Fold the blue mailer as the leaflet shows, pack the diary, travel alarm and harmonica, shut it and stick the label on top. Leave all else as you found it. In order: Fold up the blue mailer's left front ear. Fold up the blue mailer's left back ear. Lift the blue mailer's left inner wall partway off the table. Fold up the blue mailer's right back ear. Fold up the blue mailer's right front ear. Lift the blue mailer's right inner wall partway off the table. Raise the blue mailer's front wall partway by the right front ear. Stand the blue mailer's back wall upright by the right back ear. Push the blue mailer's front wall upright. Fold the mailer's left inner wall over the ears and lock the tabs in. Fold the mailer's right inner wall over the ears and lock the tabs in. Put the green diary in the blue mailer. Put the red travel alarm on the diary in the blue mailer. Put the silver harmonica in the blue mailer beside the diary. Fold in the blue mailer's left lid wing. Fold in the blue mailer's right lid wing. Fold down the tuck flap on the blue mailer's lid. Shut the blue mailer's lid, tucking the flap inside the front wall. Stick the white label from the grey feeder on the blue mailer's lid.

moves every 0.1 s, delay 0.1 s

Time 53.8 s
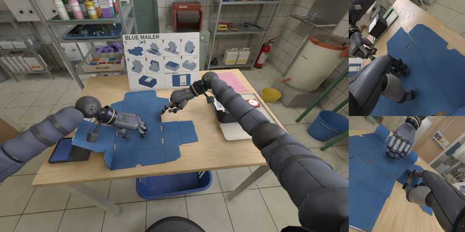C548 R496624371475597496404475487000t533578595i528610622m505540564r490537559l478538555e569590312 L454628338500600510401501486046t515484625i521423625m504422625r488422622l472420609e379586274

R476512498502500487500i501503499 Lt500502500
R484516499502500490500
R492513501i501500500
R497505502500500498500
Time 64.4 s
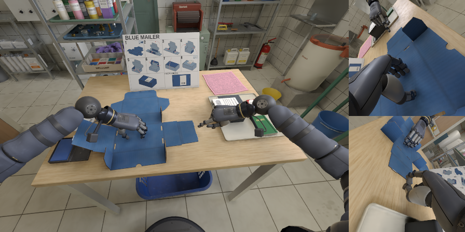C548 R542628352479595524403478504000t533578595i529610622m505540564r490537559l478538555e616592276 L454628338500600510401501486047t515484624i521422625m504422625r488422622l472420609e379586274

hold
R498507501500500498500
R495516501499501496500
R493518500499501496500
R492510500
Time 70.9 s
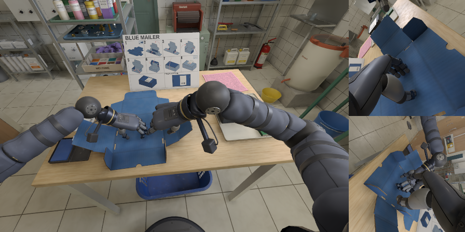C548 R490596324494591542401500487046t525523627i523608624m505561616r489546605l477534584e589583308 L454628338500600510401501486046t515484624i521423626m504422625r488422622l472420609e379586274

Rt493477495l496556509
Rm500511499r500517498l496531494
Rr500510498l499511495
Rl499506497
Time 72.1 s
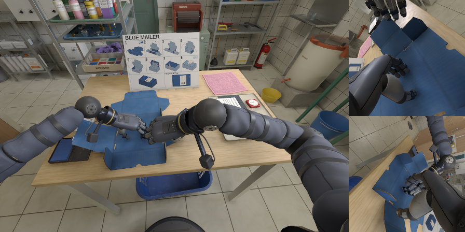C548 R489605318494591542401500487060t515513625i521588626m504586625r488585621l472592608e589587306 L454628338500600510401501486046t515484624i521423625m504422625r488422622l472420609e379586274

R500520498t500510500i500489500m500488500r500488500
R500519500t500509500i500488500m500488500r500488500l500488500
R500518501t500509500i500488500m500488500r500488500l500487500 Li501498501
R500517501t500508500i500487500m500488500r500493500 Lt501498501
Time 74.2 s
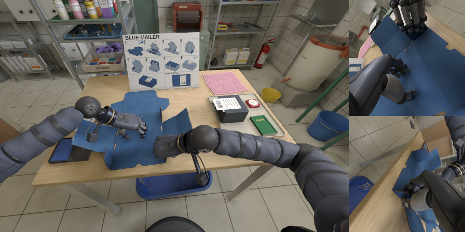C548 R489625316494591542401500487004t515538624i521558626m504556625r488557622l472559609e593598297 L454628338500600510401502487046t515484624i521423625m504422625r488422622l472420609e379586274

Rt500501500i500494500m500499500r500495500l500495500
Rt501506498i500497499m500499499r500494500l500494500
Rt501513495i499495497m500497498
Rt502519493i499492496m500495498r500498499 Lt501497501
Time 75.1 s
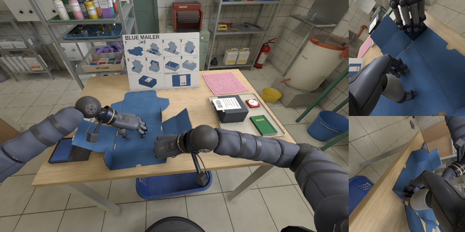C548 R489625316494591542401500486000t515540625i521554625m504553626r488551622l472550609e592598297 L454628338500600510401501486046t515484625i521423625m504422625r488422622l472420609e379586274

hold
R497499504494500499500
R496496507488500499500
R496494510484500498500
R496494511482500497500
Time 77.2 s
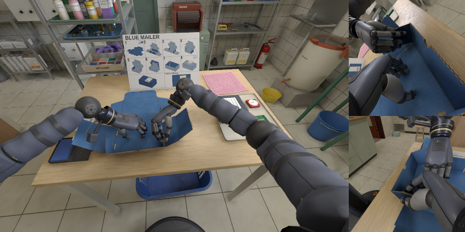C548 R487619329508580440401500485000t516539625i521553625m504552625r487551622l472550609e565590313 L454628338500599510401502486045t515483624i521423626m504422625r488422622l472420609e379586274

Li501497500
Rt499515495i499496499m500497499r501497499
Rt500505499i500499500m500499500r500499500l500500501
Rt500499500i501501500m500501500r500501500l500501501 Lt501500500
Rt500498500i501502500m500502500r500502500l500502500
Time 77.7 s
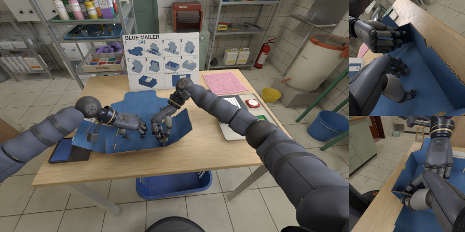C548 R487619329508580440401500486000t516538625i521553626m504553626r487552622l472550610e565590313 L454628338499600510401501486045t515483625i521423625m504422625r488422622l472420609e379586274

Rt500497500i500504500m500504500r500504500l499505500
Rt500497500i500505500m500505500r500505500l500505500
Rt500491500i500510500m500511500r500510500l499515500
Rt499493499r500508499l500511500
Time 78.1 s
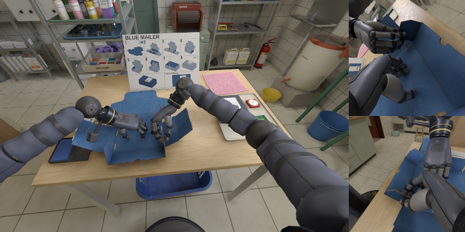C548 R487619329508580441401500486008t516535625i521557625m504557626r487556622l472555610e565590313 L454628338499600510401501486045t515483624i521423625m504422625r488422622l472420609e379586274

Rr500508500l500506499 Lt500501500
Rl501504500
Ri499501500r500503500
Rl500503500
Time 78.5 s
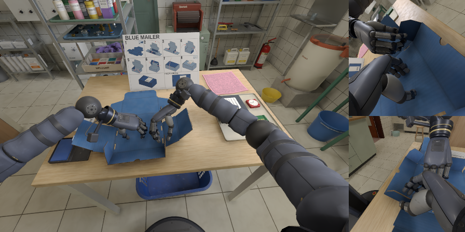C548 R487619329508580441401500486022t515528624i522565625m504566626r487565622l473566609e565590313 L454628338500600510401501486045t515483624i521423625m504422625r488422622l472420609e379586274

R500501502
R500498504
R499494507 Lt500501501
R498490510
R498486512
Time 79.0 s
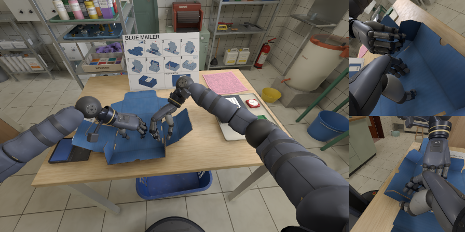C548 R487618330508580441401500486022t515528624i521565625m504566626r487566622l472568609e564589313 L454628338500600510401501486046t515483624i521423625m504422625r488422622l472420609e379586274

R497480516
R496476519 Lt499502500i500498501
R496481523501500500500
R496490526503500500500
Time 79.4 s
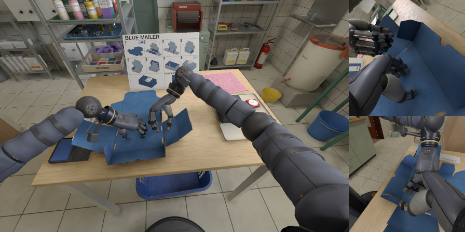C548 R486609336508580441401500486022t515528624i521565625m504566626r487566622l472568609e560583317 L454628338499600510401500486045t515483625i521423625m504422625r488422622l472420609e379586274

R496497531508500501500 Li501497501
R495499535514500502500e488480507
R494500538518500503500e491480506 Li501496501
R495500538520500503500
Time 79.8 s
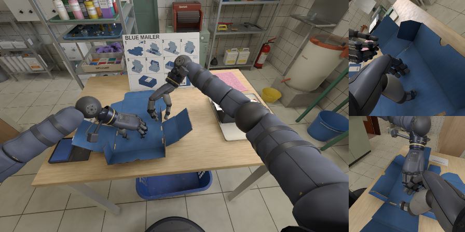C548 R484606349507586450401500486022t515528624i521565625m504566626r487566622l472568609e554576320 L455628338500600510401501486046t515484624i521424625m504422625r488422622l472420609e379586274

R495500533519500502500
R496501527516500502500
R498501517509500501500
R499501507 Li501496501
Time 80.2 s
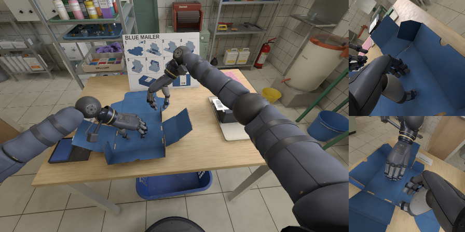C548 R482606363504597475401500486022t515528624i521565625m504566626r487566622l472568609e551570321 L455628338500600510401501486045t515483624i521423626m504422625r488422622l472420609e379586274

hold
Li501495501
hold
Li501495500
R500505503
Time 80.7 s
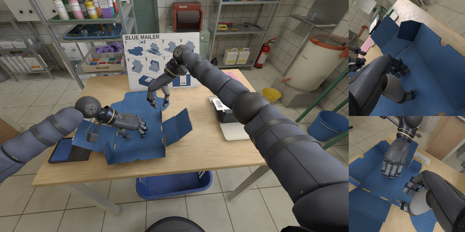C548 R482606365503597477401500486022t515528624i521565625m504566626r487566622l472568609e551570321 L455628338500600510401502486045t515483624i521423626m504422625r488422622l472420609e379586274

R500512506
R500518507500500500500
R500519506
R500517503
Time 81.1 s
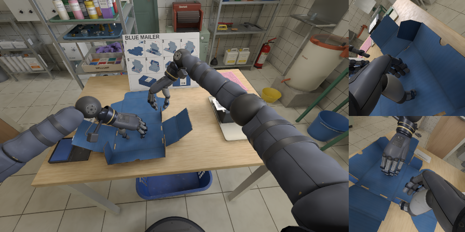C548 R482611366503597477401500486022t515528624i521565625m504566626r487566622l472568609e549571321 L454628338500600510401501486045t515483624i521423625m504422625r488422622l472420609e379586274

R500515501 Lt500503501
R500514500
R500513500
R500509500
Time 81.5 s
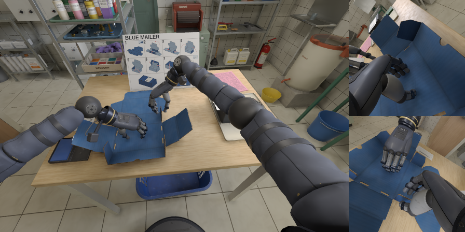C548 R482617366503597478401500486022t515528624i521565625m504566626r487566622l472568609e549574320 L454628338499600510401501486045t515483625i521423625m504422625r488422622l472420609e379586274

hold
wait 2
Rt500505500i500495500m500494500r500495500l500495500 Lt499504500
hold
Ri500494500m500494499r500495500l500495500 Li501495501
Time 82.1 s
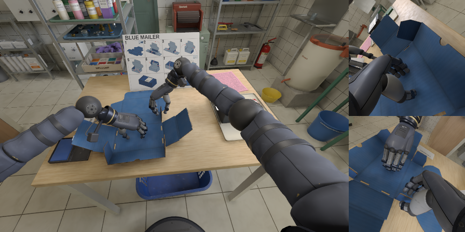C548 R482618366503597478401500486020t515529624i521564626m504565626r487565622l472567609e549575320 L454628338499600510401500486045t515483625i521423625m504422625r488422622l472420609e379586274

Rt500504500i500494500m500494499r500495500l500495500
Rt500504500i500494500m500494500r500495500l500495500
Rt500504500i500494500r500495500l500495500
Rt500504500i500494500m500495500r500495500l500495500
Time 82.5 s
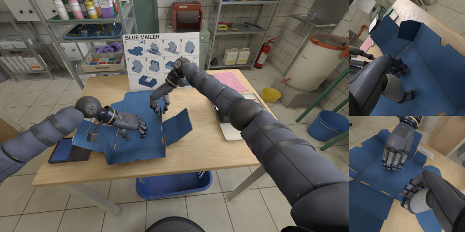C548 R482618366503597478401500486007t515535624i521557626m504556625r487558622l472560609e549575320 L455628338500600510401501486046t515483624i521423625m504422625r488422622l472420609e379586274

Rt500504500m500496500r500495500l500495500
Rt500501500m500499500r500494500l500494500
Rt501507498i500495498m500499499r500493500l500494500
Rt501514495i500493497m500497498r500498499
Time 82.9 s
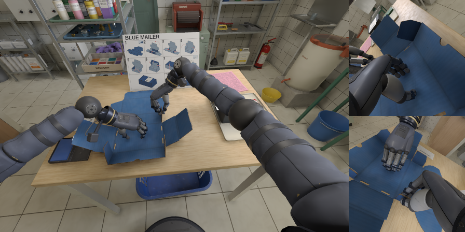C548 R482618366503597478401500486001t515537625i521552626m504553626r487552622l472553609e549575320 L455628338500600510401501486046t515483624i521423625m504422625r488422622l472420609e379586274

Rt502519492i499492496m500496497r501496498
Rt502518493r501496498
Rt502518493i499490496m500495498r501496498 Li501494501
Rt502517494
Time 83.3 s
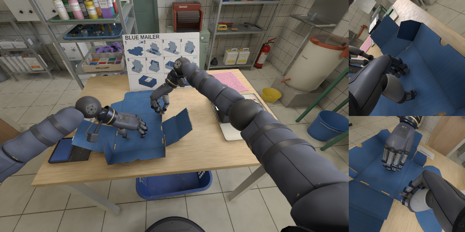C548 R482618366503597478401500486000t515538624i520551625m504552625r487552622l472549609e549575320 L455628338500600510401501486046t515483624i521423625m504422625r488422622l472420609e379586274

R499501500501500500500
R499500497502500500500
R499499494504501501500
R500499490505501501500
R501500487506500501500
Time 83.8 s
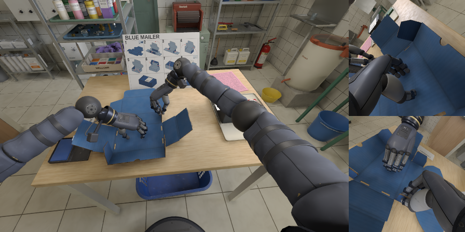C548 R482618364503598482401500486000t515538624i521551625m504551625r487551622l472549609e553576319 L455628338500600510401501486045t515483624i521423625m504422625r488422622l472420609e379586274

R502502484507500501500e528508495
R502504482508500501500
R502507481509500501500i499491497r501498499
R502510481510500502500 Li499494501
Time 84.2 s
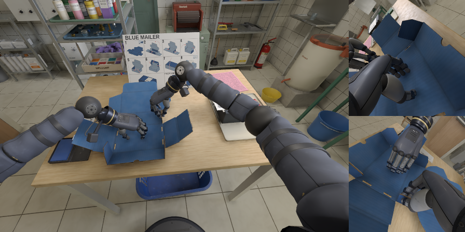C548 R483618359501600494401500486000t513538624i521551625m504551625r487551621l472549609e564580317 L455628338500600509401501487045t515483624i522423626m504422625r488422622l472420609e379586274

R502514481511500502500t506518494m501497499l501498499
R502517483512500501500r500499500 Lt499505501
R502520486512500501500
R502520490511500501500 Li499493500
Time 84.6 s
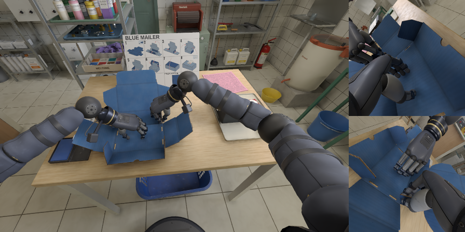C548 R483620353498599513401500486000t513538624i521551626m504551625r488551621l472549609e574584314 L455628338500600510401502487045t514483624i521423626m504422625r488422622l472420609e379586274

R502521493510500501500 Lt500505500
R502520496509500501500
R501520498508500501500 Lt501506500
R501517501506501501500
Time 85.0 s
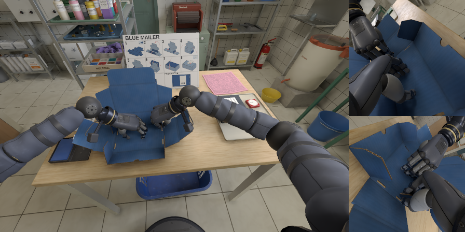C548 R483624349496595529401500486000t515539624i521552626m505551625r488551622l473549609e580588310 L455628338500600510401501487045t514483624i521422625m504422625r488422622l472420609e379586275

R501515503503501500500i499489495m500496498l499500500 Li500494501
R501513504 Lt502506501
R502512505
R502511505
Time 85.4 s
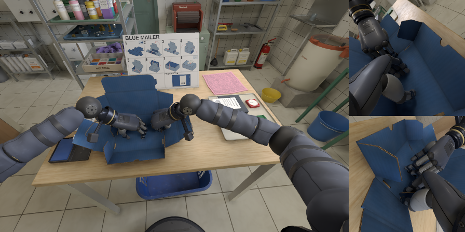C548 R483628348495593536401500486000t517539624i521552626m505551625r488550622l472549609e582591308 L455628338500600510401501487045t514483624i521423625m504422625r488422622l472420609e379586275

hold
Lt502507500
R502511506499500499500 Lt503507500
hold
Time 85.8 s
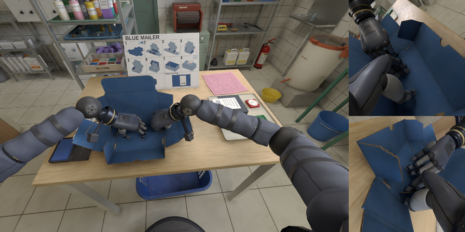C548 R483628348494593536401499486000t517539624i521552626m505551625r488550622l472549609e582591308 L455628338500599510401501487046t514484624i521423625m504422625r488422622l472420609e379586275

hold
L498495500499501502500t502505500i500493500m500499500r500499500l500499500
L498480497
Rt500516494r500498499l501499500 L502471496499498500500t500499500i500499500
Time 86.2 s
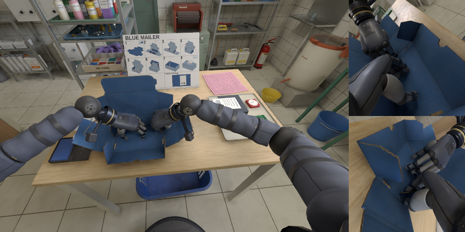C548 R483628348494593536401499485000t517539624i521552626m505551625r488550621l472549609e582591307 L454626337499600509401500488054t516489624i521417626m504422625r488422622l472420609e379585274

L504475493498493499500t499496500i500504500
L507481491497481499500i500505500
L509487489496469499500t499497500
L511491486495462498500i500502500e496506489
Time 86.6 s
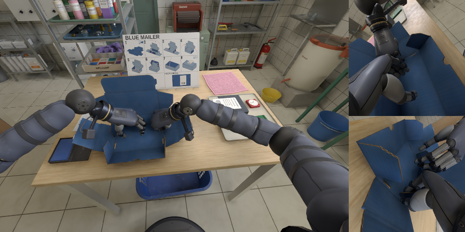C548 R483628348494593536401499485000t516539624i521552626m505551625r487550621l472548609e582591307 L456616333498600506405500469050t516486624i521420626m504422625r488421622l472419609e376582274

L511494484495458497500e501512492
L511497482497457498500e505514498
L511501480499459499500
L513505476499460500500
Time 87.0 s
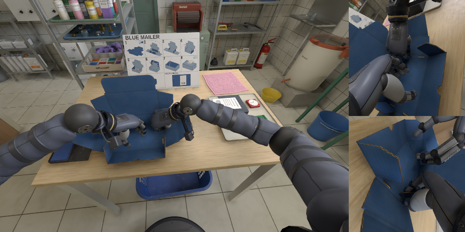C548 R483627348494593536401499485000t516539624i521552626m505551625r487550621l472548609e582591307 L461613325499600501440500420049t515485624i521422626m504422625r488421622l472419609e376585271

L515508473499460500500e529524519
L514509475500463500500e535525522
L511508478500468500500e537525520
L507506487499481501500
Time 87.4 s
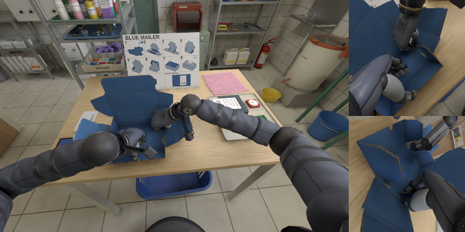C548 R483628348494593536401499485000t516539624i521552626m505551625r487550621l472548609e582591307 L466616313501600501491501400049t515485624i521422626m504422625r488421622l472419609e386595277

L503503496499493501500
hold
hold
hold
hold
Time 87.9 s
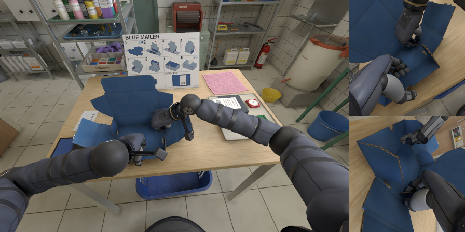C548 R483628348494593536401499485000t516539624i521552626m505551625r487550621l472548609e582591307 L468617310500600501503501400049t515485624i521422626m504422625r488421622l472419609e393599280

L500502503
L499503504
hold
hold
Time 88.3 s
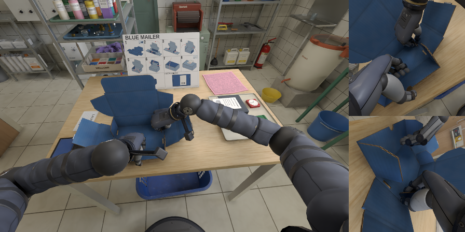C548 R483628348494593536401499485000t516539624i521552626m505551625r487550621l472548609e582591307 L467617311500600500503500400049t515485624i521422626m504422625r488421622l472419609e393599280

L500510503
L500520504
L500522505
L500519506
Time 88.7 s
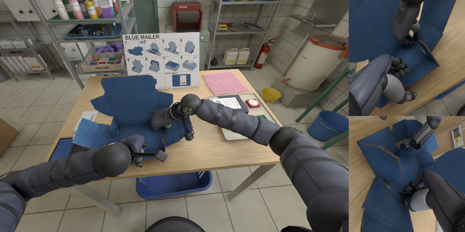C548 R483627348494593536401499485000t516539624i521552626m505551625r487550621l472548609e582591307 L467622312500600500503500400049t515485624i521422626m504422625r488421622l472419609e392600278

L500513508
L499505510
L499496511
L499490511
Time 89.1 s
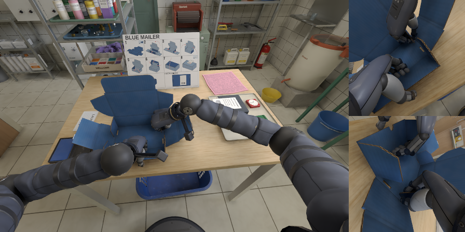C548 R483628348494593536401499485000t516539624i521552626m505551625r487550621l472548609e582591307 L467626315500600500503500400049t515485624i521422626m504422625r488421622l472419609e391601276

L499488511
L498488512
L498489514t500498500
L499490516
